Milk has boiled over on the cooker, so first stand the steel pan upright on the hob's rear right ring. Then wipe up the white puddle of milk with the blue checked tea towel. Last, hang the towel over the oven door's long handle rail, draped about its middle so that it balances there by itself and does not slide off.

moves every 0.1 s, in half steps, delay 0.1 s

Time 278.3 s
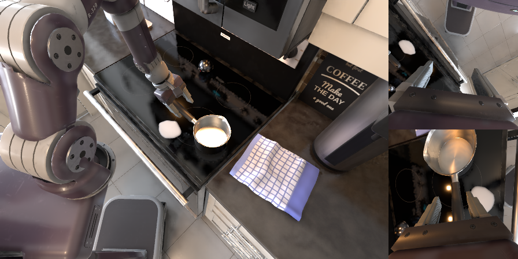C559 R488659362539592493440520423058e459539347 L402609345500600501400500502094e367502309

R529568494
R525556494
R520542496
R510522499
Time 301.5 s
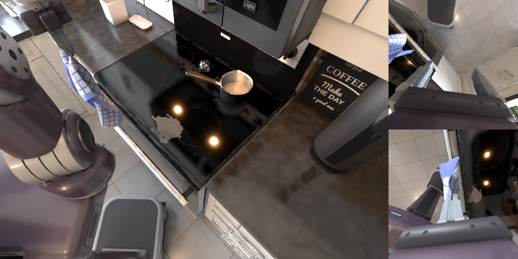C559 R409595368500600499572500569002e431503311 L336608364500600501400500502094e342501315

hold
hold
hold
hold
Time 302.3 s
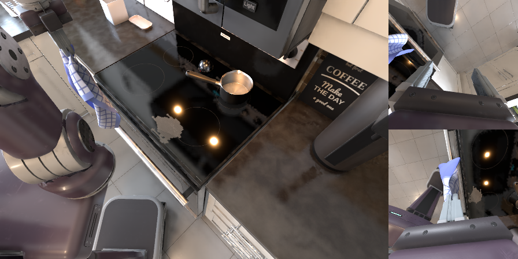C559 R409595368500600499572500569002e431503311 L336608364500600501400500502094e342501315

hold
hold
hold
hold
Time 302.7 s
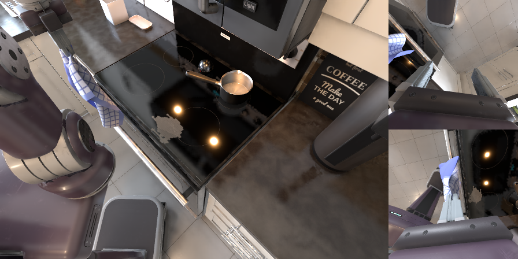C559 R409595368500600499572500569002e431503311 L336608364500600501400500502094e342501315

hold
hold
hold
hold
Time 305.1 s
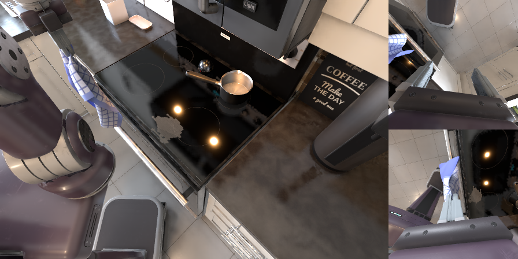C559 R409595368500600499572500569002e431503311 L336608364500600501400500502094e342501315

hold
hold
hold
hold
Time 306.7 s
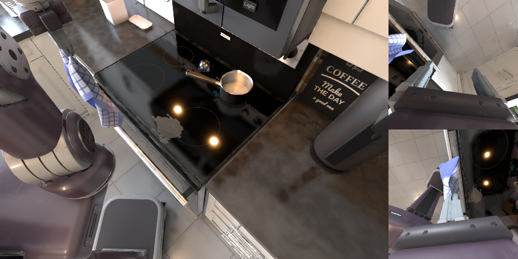C559 R409595368500600499572500569002e431503311 L336608364500600501400500502094e342501315

hold
hold
hold
hold
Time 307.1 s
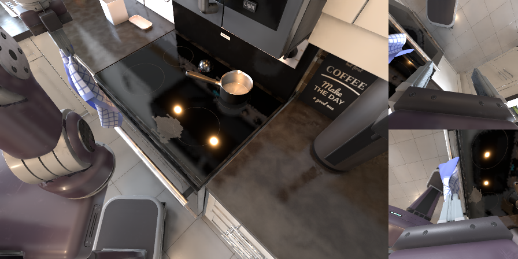C559 R409595368500600499572500569002e431503311 L336608364500600501400500502094e342501315

hold
hold
hold
hold
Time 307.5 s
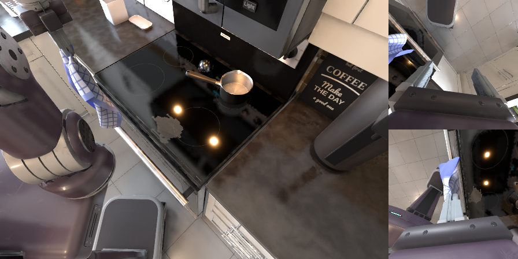C559 R409595368500600499572500569002e431503311 L336608364500600501400500502094e342501315

hold
hold
hold
hold
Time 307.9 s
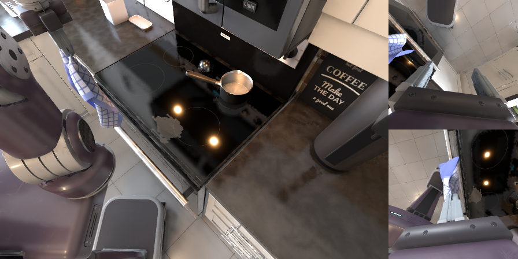C559 R409595368500600499572500569002e431503311 L336608364500600501400500502094e342501315

hold
hold
hold
R502520496
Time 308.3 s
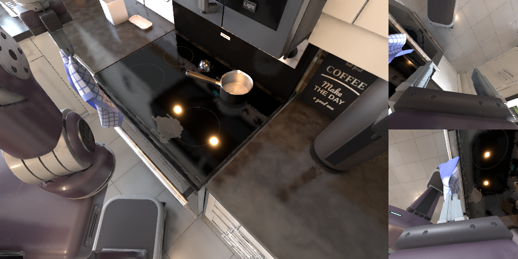C559 R409595368500600499572500569002e431503311 L336608364500600501400500502094e342501315

R504542498
R506562498
R510570501502500500500
R523566512
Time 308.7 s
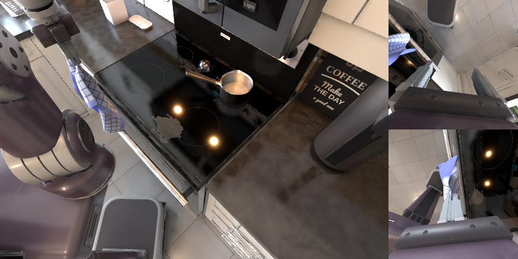C559 R410608368500600499572501569002e429506317 L336608364500600501400500502094e342501315

R536554523
R551532536
R561514545
R562504549
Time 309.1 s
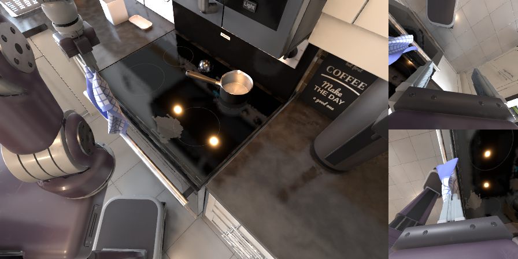C559 R420616375499600499572501569002e432511325 L336608364500600501400500502094e342501315

R561504543
R543514515502500498500
R520524481
R494528453
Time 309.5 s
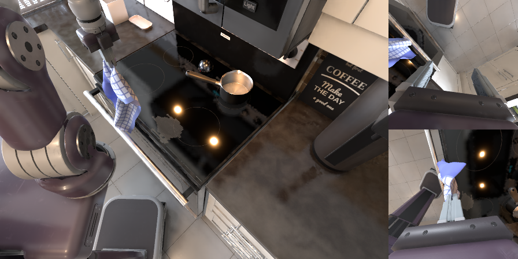C559 R429619379500600500572500569002e435513329 L336608364500600501400500502094e342501315

R479532440
R481542438
R492552443
R504560450
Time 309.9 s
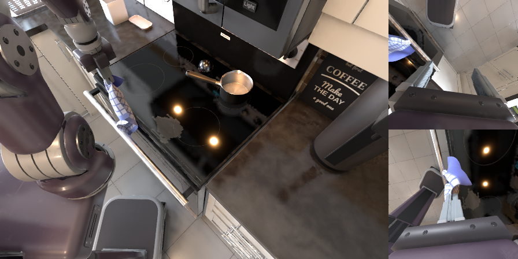C559 R426628367500600500572500570002e433514327 L336608363500600501400500502094e342501315

R510564455
R506564454
R496560452
R484558447
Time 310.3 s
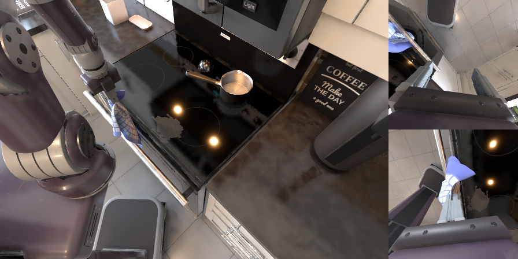C559 R426642357500600500572500570002e431520332 L336608364500600501400500502094e342501315

R478558450
R481562460
R486570473e476558528 Le498500500
R491574483
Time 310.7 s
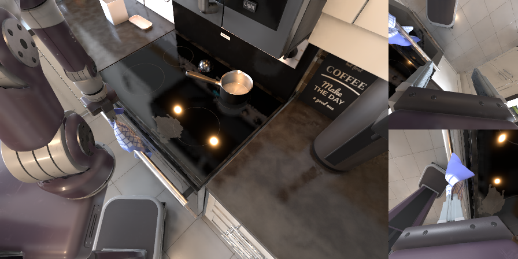C559 R422656349500600500572500570002e426529337 L336608364500600501400500502094e342501315

R495576492e481570541
R494576494502500500500e478572544
R491574491
R481566482
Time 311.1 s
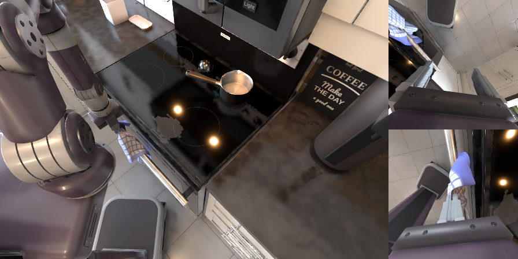C559 R421673347500600500572500570002e422545346 L336609364500600501400500502094e342501315

R474554474
R470548468
R468546467
R470550472
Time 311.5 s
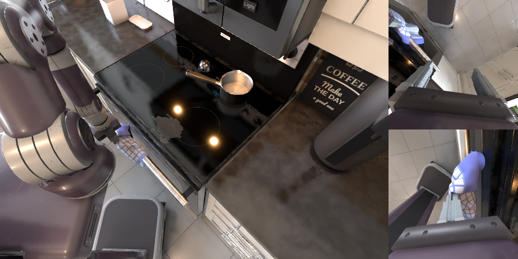C559 R415684341500600500572500570002e413557346 L336608363500600501400500502094e342501315

R476556478
R485560485
R491560489
R495554492500498500500
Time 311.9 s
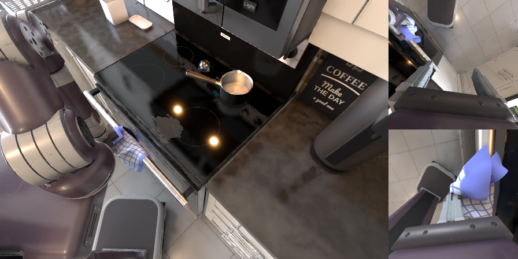C559 R411697338500600500572500570002e407570346 L336608364500600501400500502094e342501315

R498544494
R500524498
hold
hold
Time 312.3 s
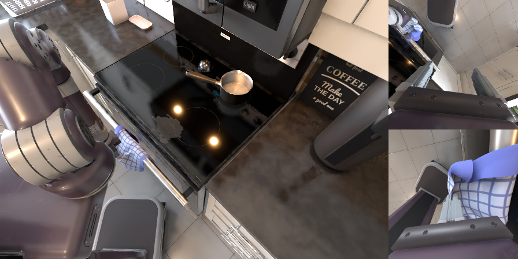C559 R411703337500600500571500570002e406576346 L336608364500600501400500502094e342501315

R500498498
hold
hold
hold
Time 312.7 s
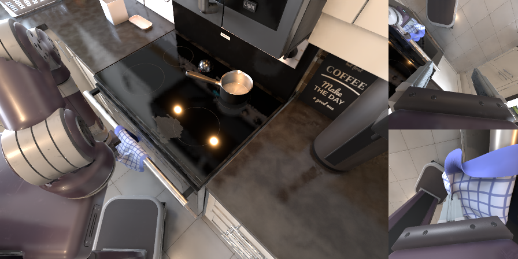C559 R410703337500600500571500570002e406576346 L336608364500600501400500502094e342501315

hold
hold
hold
hold
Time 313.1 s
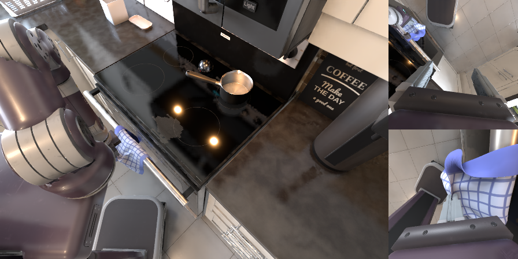C559 R411703337500600500571500570002e406576346 L336608364500600501400500502094e342501315

hold
hold
hold
hold
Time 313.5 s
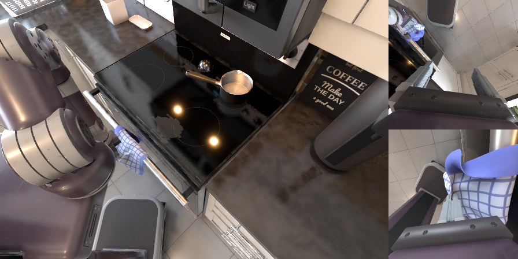C559 R411703337500600500571500570002e406576346 L336608364500600501400500502094e342501315

hold
hold
hold
hold
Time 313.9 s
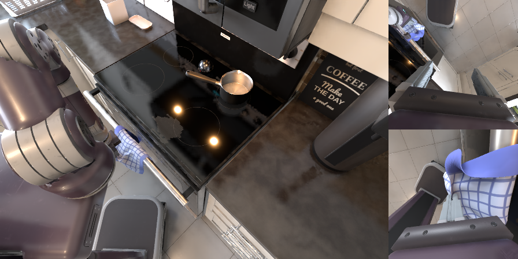C559 R411703337500600500571500570002e406576346 L336608364500600501400500502094e342501315

hold
hold
hold
hold
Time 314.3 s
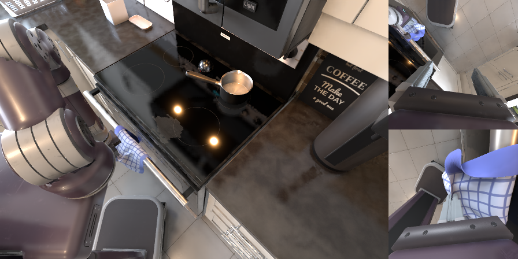C559 R411703337500600500571500570002e406576346 L336608364500600501400500502094e342501315

hold
hold
hold
hold
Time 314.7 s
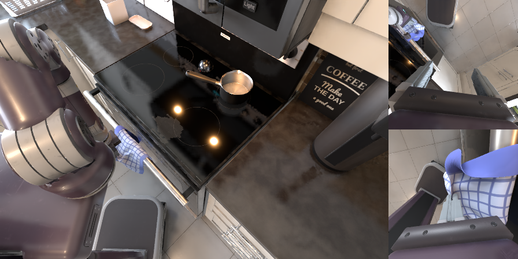C559 R411703337500600500571500570002e406576346 L336608364500600501400500502094e342501315

hold
hold
hold
R502500498500500500540
